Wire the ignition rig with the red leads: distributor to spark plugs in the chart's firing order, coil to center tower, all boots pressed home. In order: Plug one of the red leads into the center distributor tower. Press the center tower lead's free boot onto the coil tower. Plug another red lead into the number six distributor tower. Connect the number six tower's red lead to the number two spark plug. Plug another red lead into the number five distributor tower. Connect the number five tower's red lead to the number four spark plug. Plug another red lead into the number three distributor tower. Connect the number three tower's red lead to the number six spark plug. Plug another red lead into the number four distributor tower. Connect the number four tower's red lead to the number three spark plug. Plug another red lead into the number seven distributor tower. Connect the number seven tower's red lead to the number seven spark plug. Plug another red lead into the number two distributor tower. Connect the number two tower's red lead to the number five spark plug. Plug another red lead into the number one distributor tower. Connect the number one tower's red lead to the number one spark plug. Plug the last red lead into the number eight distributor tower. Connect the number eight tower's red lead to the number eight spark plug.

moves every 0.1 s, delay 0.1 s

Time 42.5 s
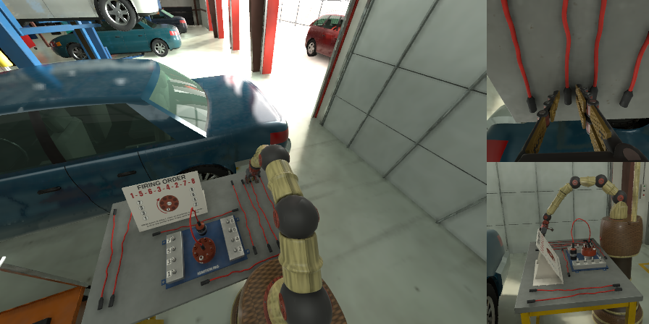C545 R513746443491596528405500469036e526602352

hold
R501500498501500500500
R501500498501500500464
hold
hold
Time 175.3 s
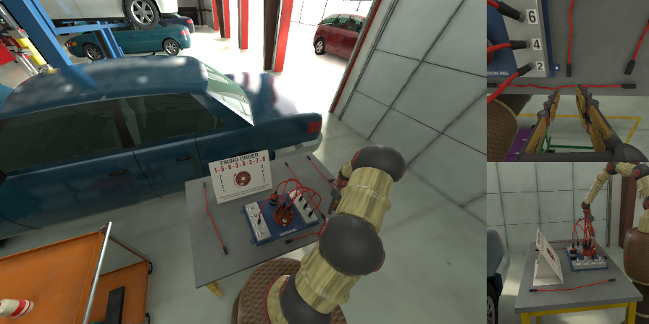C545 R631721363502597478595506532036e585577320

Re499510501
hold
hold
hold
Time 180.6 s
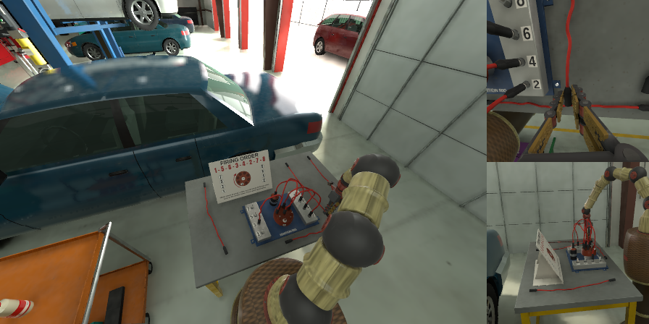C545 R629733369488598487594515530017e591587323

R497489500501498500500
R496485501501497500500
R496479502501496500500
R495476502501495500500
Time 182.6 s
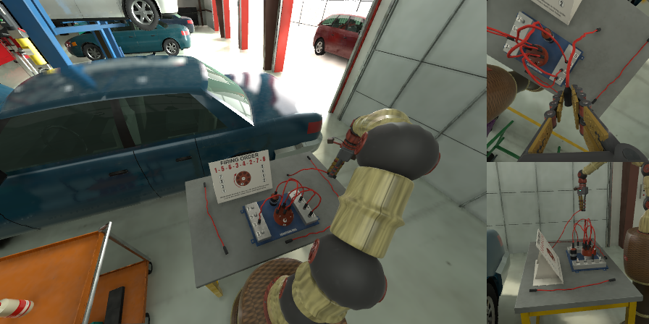C545 R612654383494600500558504581017e565547301

R474460516504486505500
R472463518505485506500
R468467519505485507500
R466471521504484508500
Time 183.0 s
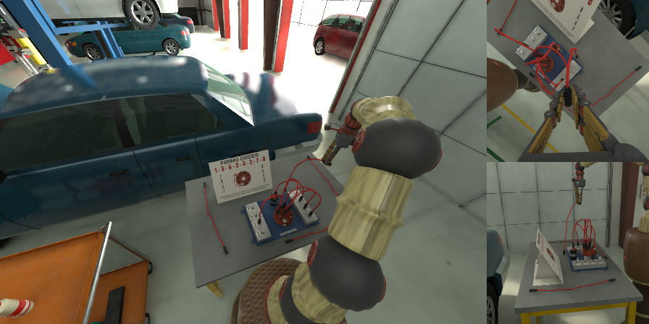C545 R601638391487599503540502591017e561544299

R462476523503484510500
R460480525503484511500
R457485524503484511500
R455488520503485511500
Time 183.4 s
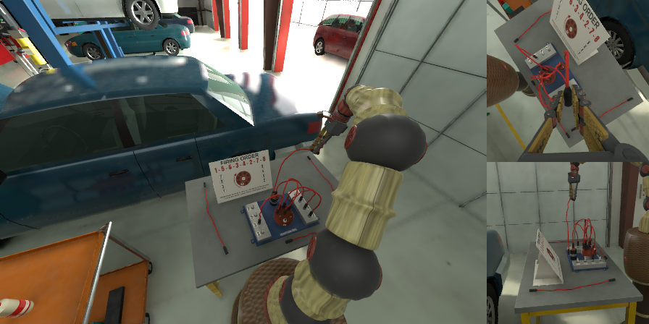C545 R586629401474597503519502598017e560544303

R454491513502486510500
R455493507501487509500
R457495500501488508500
R458496495501490508500
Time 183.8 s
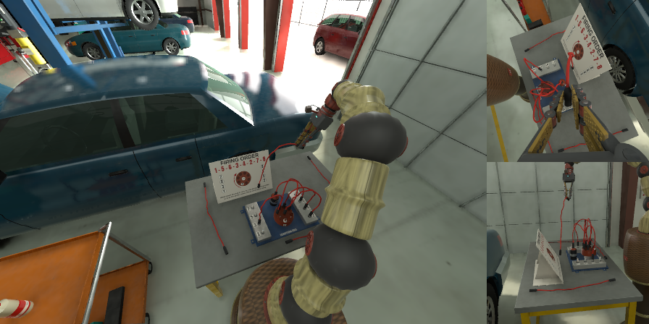C545 R569626406462593499499501600017e558546308

R460497488500491507500
R460499481499492506500
R461500473499493504500
R462502467500494503500
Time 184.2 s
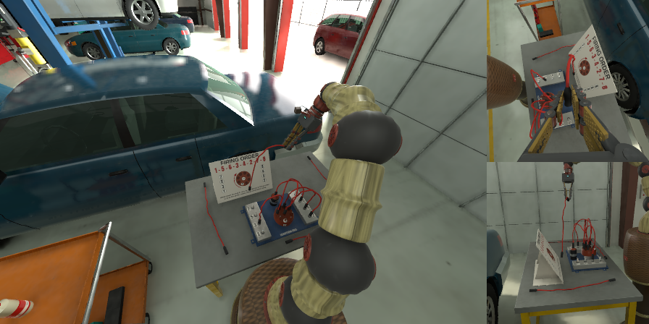C545 R553626401455589494487500599017e553545307

R464502460500496502500
R465504455500497502500
R468505453499498501500
R471507453499498501500
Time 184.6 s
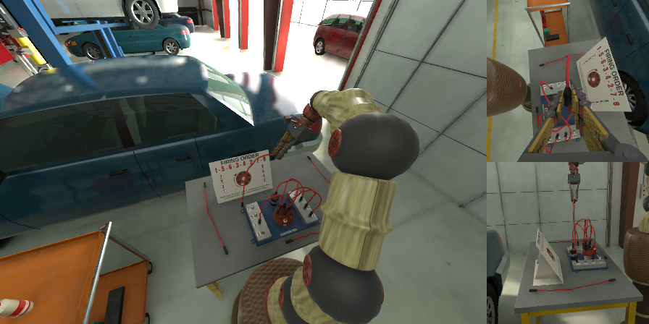C545 R538628386453588492481499598017e547539295

R476509454499499501500
R481512455499500502500
R488515457499501503500
R494517458499503504500
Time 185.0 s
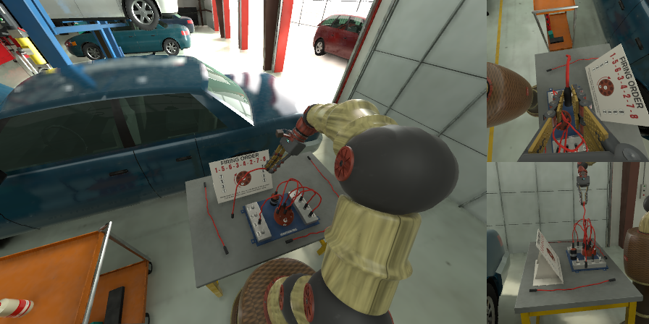C545 R529633369452587491481499598017e543535280

R501520460499504504500
R506522461498505505500
R513525463498506505500
R518528465498507506500
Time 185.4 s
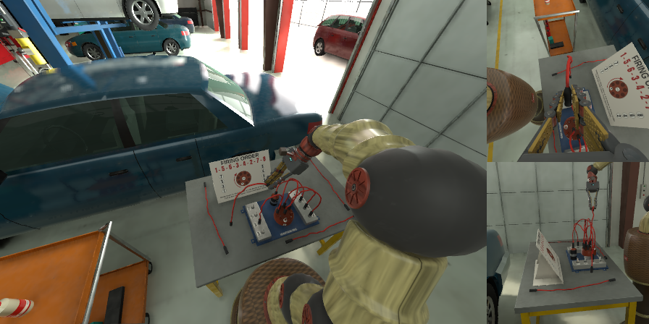C545 R529642354446584493487499599017e541535270

R524531467499509506500
R529533468499510507500
R533535471500511509500
R535535475500511510500
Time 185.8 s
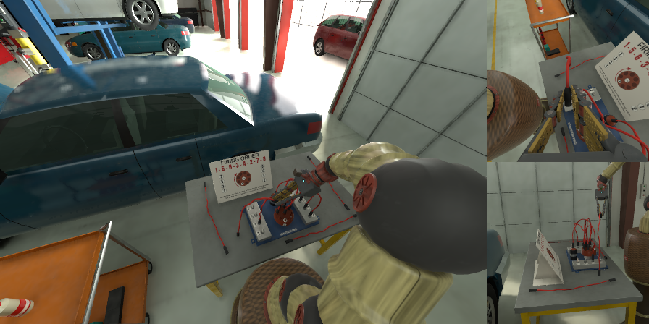C545 R539654341437578500500499600017e543536267

R536536479500512511500
R536535482500512512500
R536535484501513514500
R535534487503513515500
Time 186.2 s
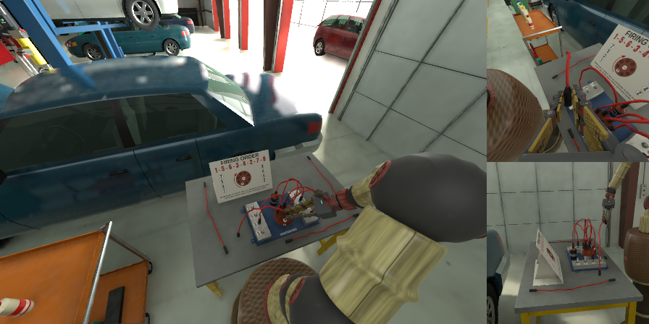C545 R553669333426566513517500599017e555542275

R533534491504513515500
R532534496504513515500
R529532503505514515500
R525530509506515515500
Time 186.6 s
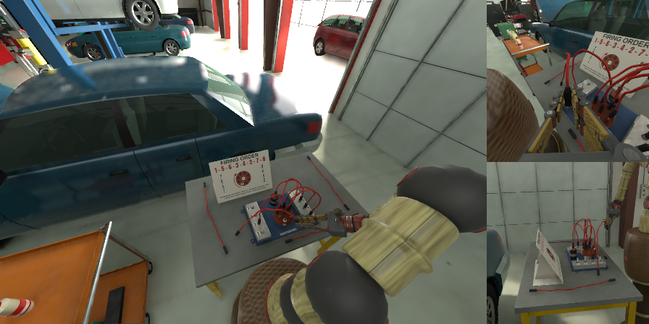C545 R566683330417547531535500594017e579555283

R520529516507515514500
R517528521507514513500
R513526526507513512500
R509524527507513510500
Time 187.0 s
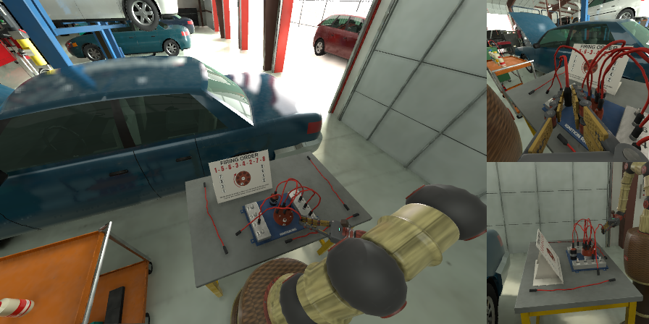C545 R574695337418526550552500585017e599575288

R505522528506512508500
R501519527505510506500
R498516527504508504500
R496513527503508503500
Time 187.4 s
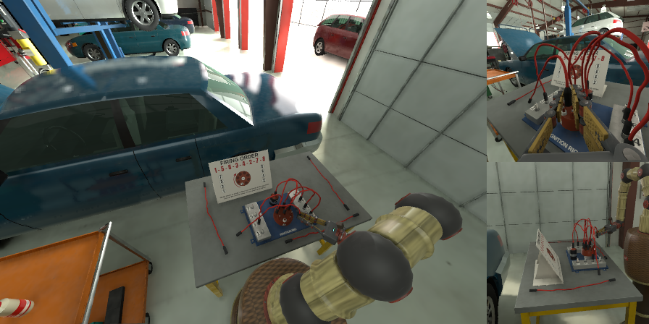C545 R576704348424513563564500577017e608591293

R495510525502507502500
R494508522501505501500
R494506518501503501500
R494505513500502501500
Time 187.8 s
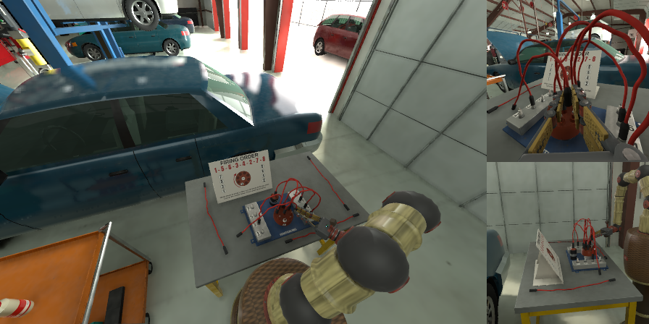C545 R575708358429510569570500572017e608599299

R495503508
R496501504500501500500
hold
hold
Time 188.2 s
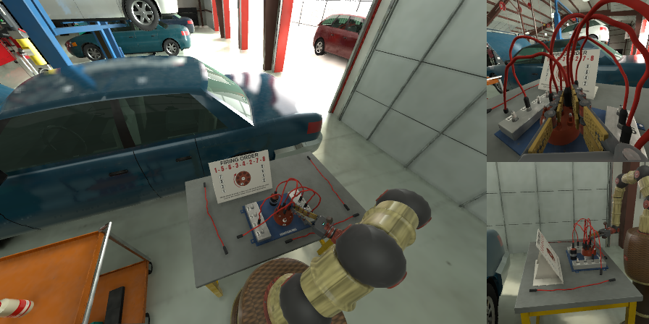C545 R573710361430509571571500571017e607601303

hold
hold
hold
hold
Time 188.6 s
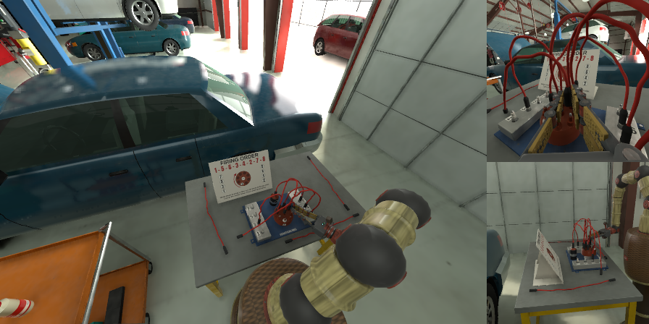C545 R573710361430509571571500571017e607601303

hold
hold
hold
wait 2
R501505500502500502500
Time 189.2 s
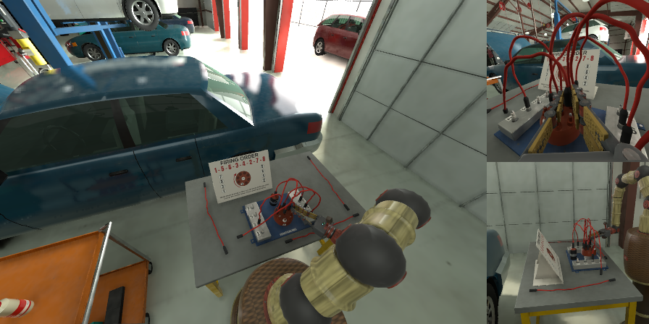C545 R573710361430509571571500571017e607601303

R503511500504500503500
R503513500504500503500
R502510500
R499508499
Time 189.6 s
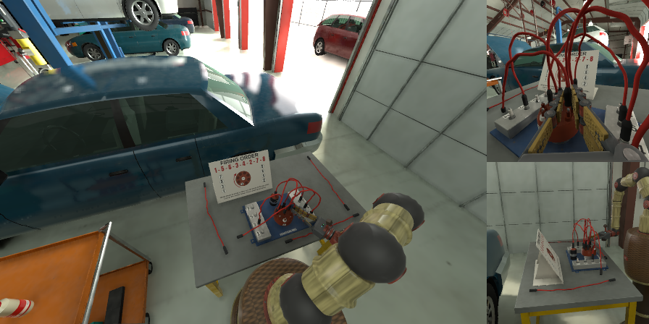C545 R574715362429503571571500571017e609608304

R498507498
R498507498
R500505499
R500503499
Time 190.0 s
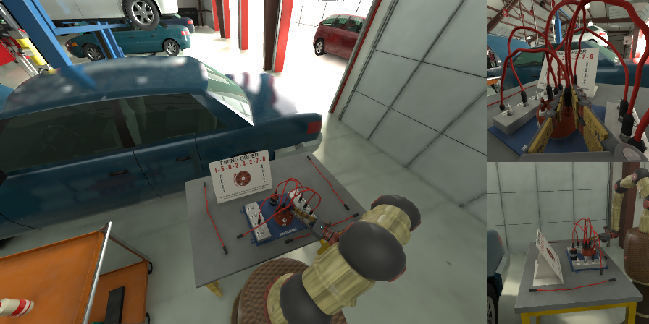C545 R574718362429504571571500571017e610612305

Re490503493
hold
hold
hold
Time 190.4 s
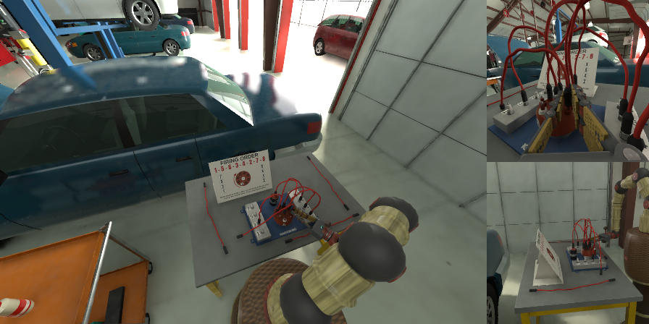C545 R574719362429503571571500571017e609613304

R499502500
R499505500
R498508500
R498511500
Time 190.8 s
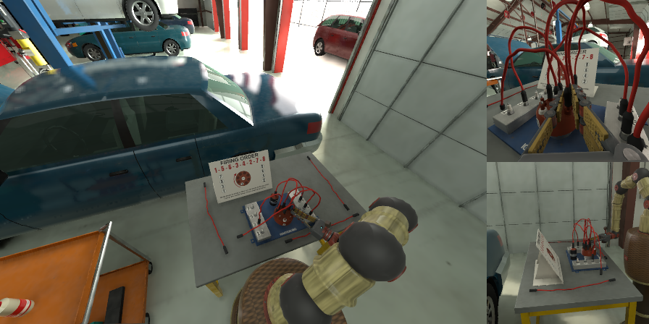C545 R575719362429502571571500571017e609614305

R499512500
R499509500
hold
hold
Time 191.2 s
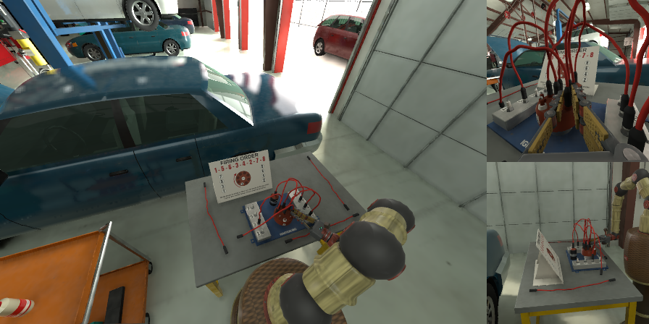C545 R575722362429502570570500571017e610617305

R499501500
R500497499
hold
Re495496495
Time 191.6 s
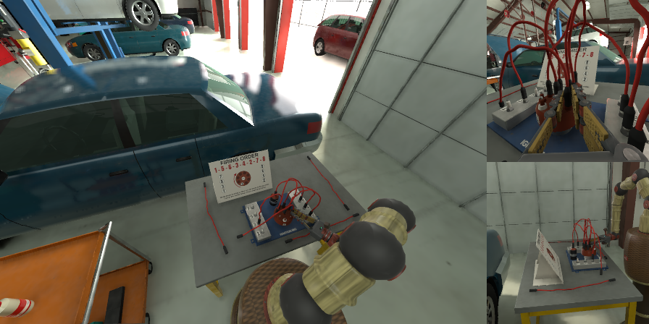C545 R574722362429503570571500571017e610616305

hold
hold
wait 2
R501499498500500500510
R501499498500500500508
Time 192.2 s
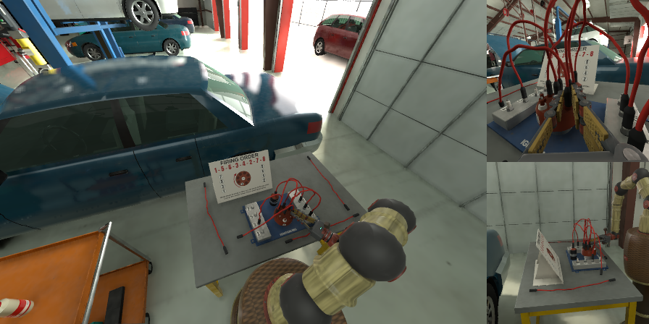C545 R574722361429504571571500571017e609616304

hold
hold
hold
hold
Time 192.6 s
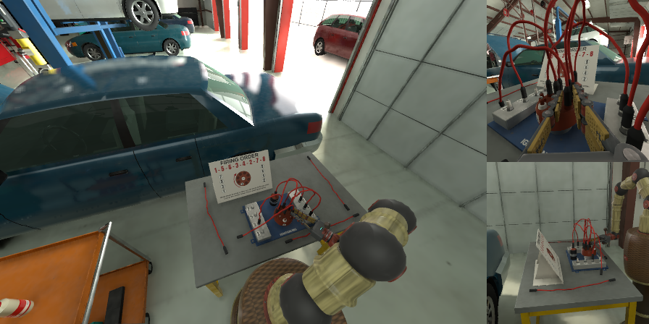C545 R575722361429504571571500571025e609616303

hold
R500498497
R503498495
R508497490
R512496485499500499500
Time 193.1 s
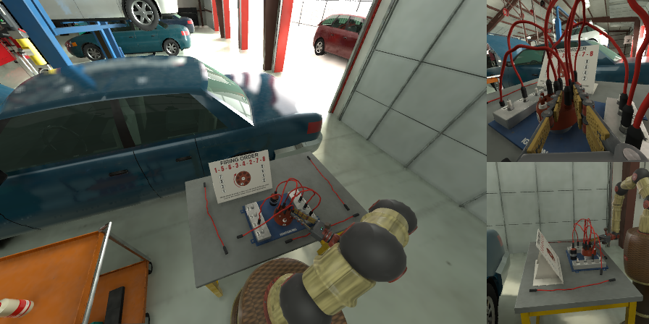C545 R575722360429504571571500571025e610616303

R514495476498498497500
R515493468496496495500
R512492459493494492500
R507490454490491488517e494462472
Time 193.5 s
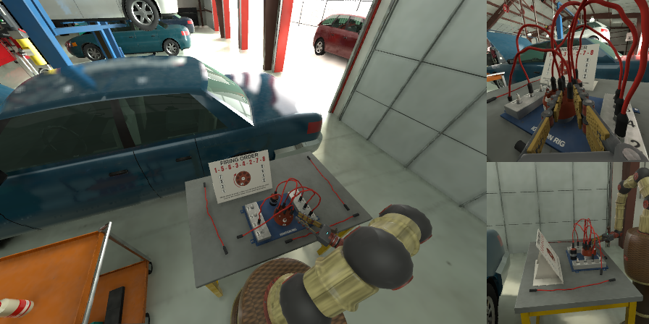C545 R580720352428508569569500572025e613612296

R498489450488487483500
R489488450488483480500
R479489454489480479500
R473489460490477479500
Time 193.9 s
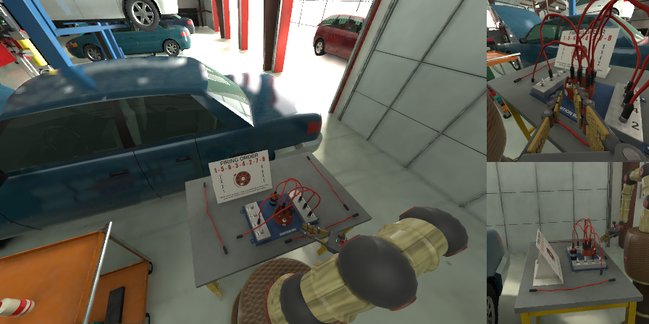C545 R580717334423533555558498582026e607594286

R469490467493473481500
R466491473495470483500
R464493478497469486500
R464493481499468487500
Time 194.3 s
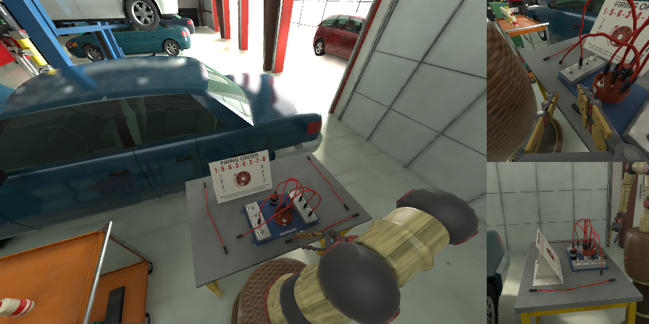C545 R569714320422558524527496596042e593575287

R463493481501468488500
R462492481503468488500
R461492480504468488500
R462492480505469488500
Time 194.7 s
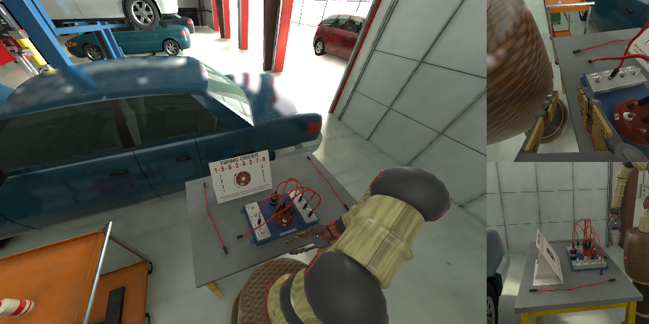C545 R555712313431572492483494598042e574565292

R462493480506469490500
R463493480507469491500
R463494482508469492500
R462495486509469494500
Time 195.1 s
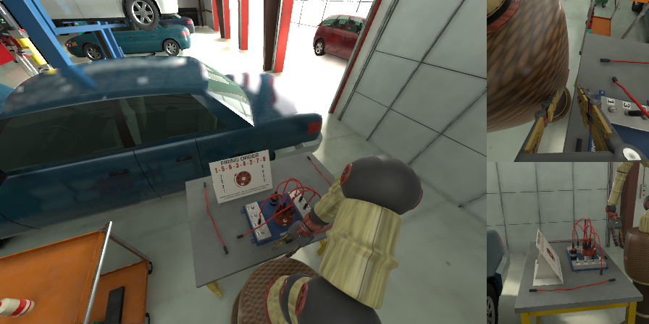C545 R540710305452583472442494581042e555556289

R461498492508469496500
R462500500507469498500e469498495
R463504509505468500500e472504507
R464506516504468501500e473509516
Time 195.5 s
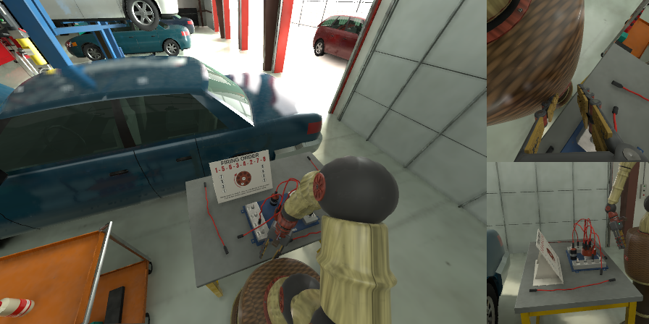C545 R525709303474590465412493548042e540551285

R465509521503467501500
R467510524503467502500
R470512524502467502500
R472512525501467502500
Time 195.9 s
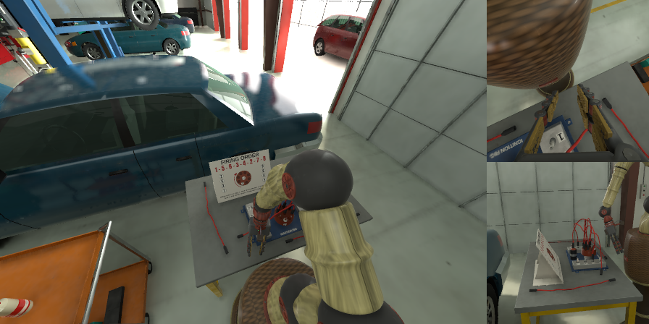C545 R510711310492592461400493503042e528554292

R473513525501467502500
R473513526501467502500
R473513525501467502500
R473513525502467502500
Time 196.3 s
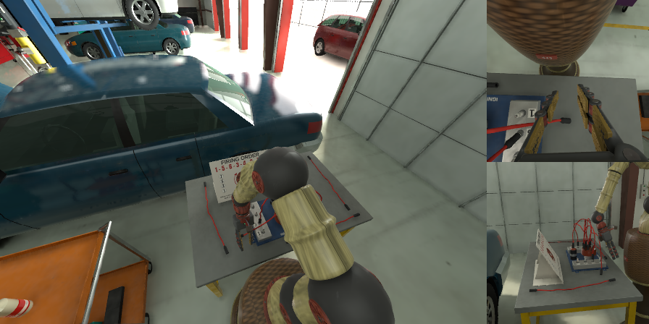C545 R500717320510592462410492457042e515561301

R473513524502467502500
R473513524502467502500
R474513524501467502500
R475512524501468502500
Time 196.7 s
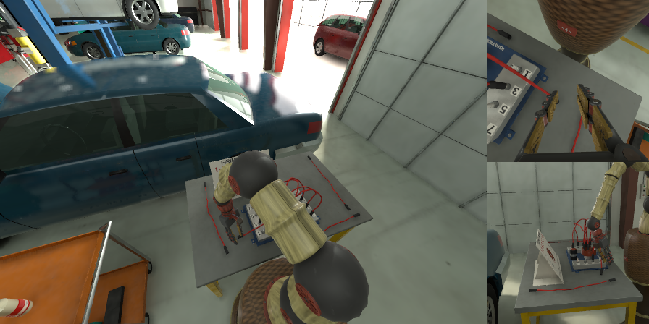C545 R489723330524593471439491421042e503568306

R478510521501471501500
R482508517501476501500
R488506511501483501500
R493503507501490502500
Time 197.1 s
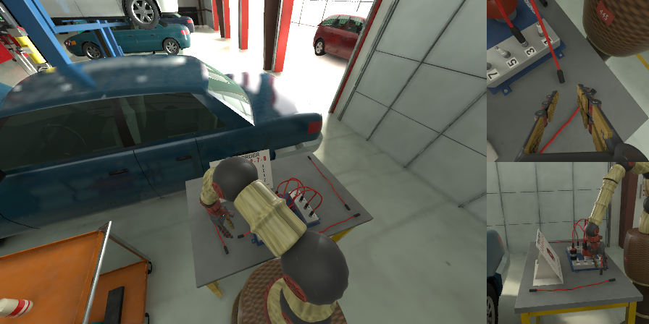C545 R479728339533593482475490404042e493574307

hold
R501499500501499501500
hold
hold
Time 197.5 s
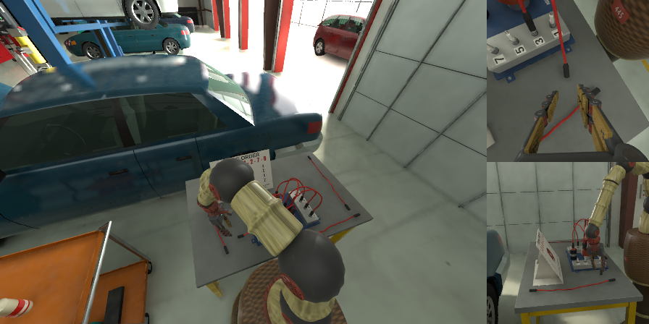C545 R477729341533593486484491402042e492575307

R500498499500500500500
hold
hold
R502499500
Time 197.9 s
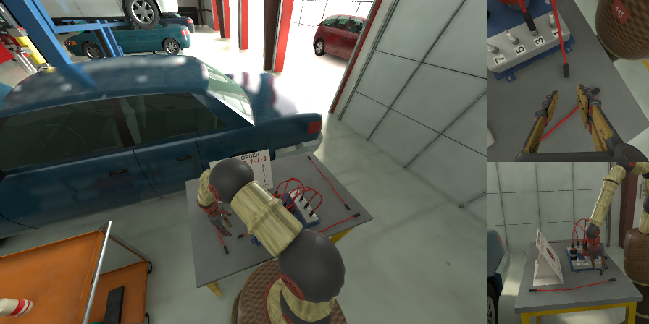C545 R477729341533593486485491402042e492575307

hold
R504499500
R504499500
hold
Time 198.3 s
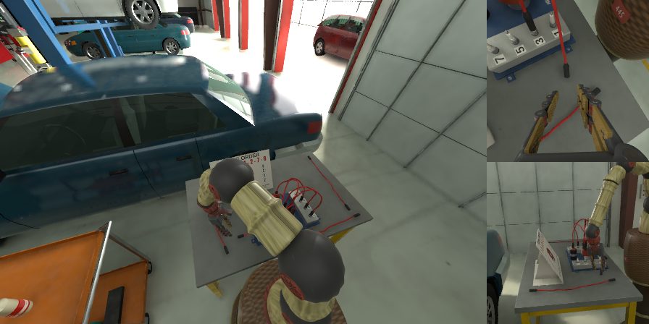C545 R477729341533593486484491402042e492575308

hold
hold
R507501498500499499500
R514504497
R526509495499498497500
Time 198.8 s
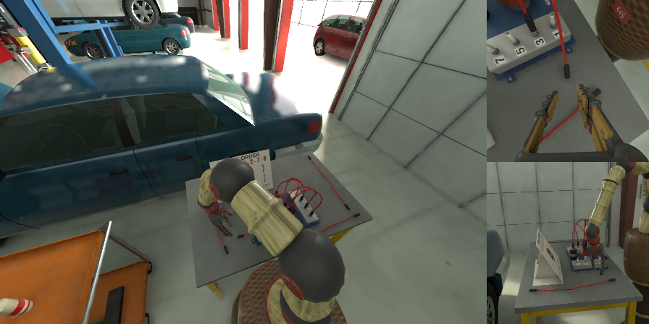C545 R478729341533593487485491402042e492576308

R533512494499498496500
R533516494499498496500
R526517495
R518518495500499499500
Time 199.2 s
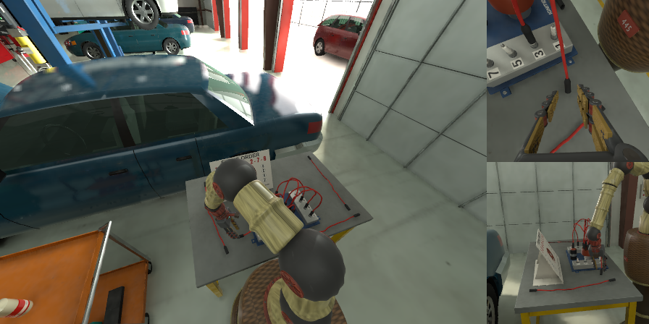C545 R489734339538591486487490401042e494578310

R512516496
R507512497
R505508498500500500500
hold
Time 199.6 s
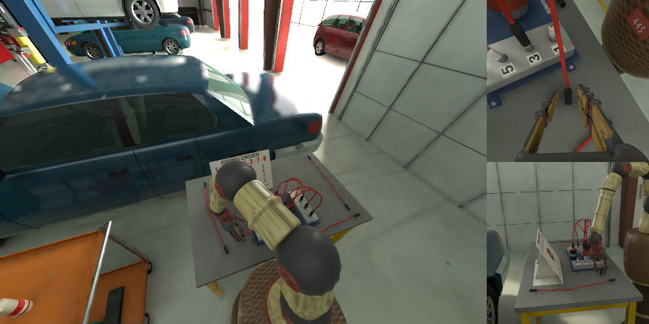C545 R495742338539591486487490401042e494583313

hold
hold
hold
hold
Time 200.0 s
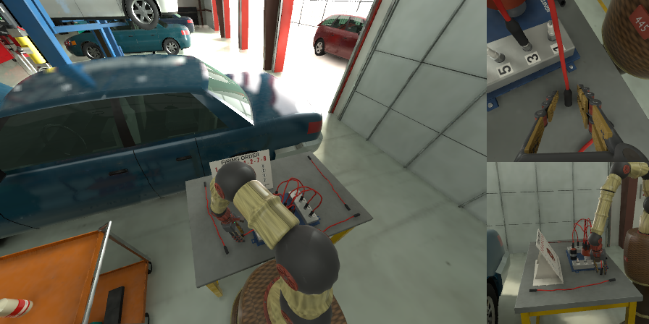C545 R495743338539591486487490401042e494584313

hold
hold
R500498499
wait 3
R501499499500500500460
R501499499500500500460
R501498499500500500460
